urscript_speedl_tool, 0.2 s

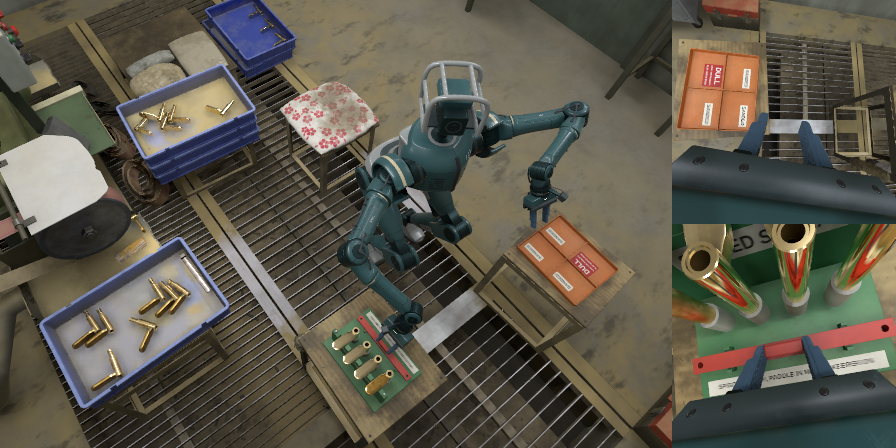R 222 1691 410, -39 87 -31, -61 1 79, 49. L 780 1447 803, 23 85 -48, -90 -1 -44, 44. Base. Camera 2259, 2 88 48, 100 -2 0

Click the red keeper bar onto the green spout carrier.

speedl(in_tool([0.029, -0.001, -0.052, 0.00, 0.00, 0.00]), a=5) # right
rq_move(163) # right
speedl(in_tool([0.000, 0.000, 0.000, 0.00, 0.00, 0.00]), a=5) # left
rq_move(154) # left
set_base([0.000, 0.000, 0.00])
